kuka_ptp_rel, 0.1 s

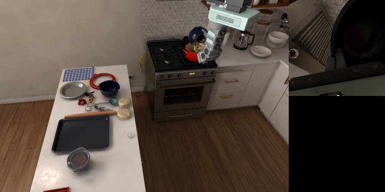R joints 111 -1 -24 22 67 -34 1, 473 -426 388, 89 -12 44, 44 -6 -90, 3. Torso joints 500. Base. Camera -634 1568 1337, 53 -53 -66, -70 -71 0

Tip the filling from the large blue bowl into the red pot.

PTP_REL {A1 0.28, A2 0.26, A3 0.95, A4 -0.70, A5 3.43, A6 0.12, A7 -1.73}
GRIP(0.0)
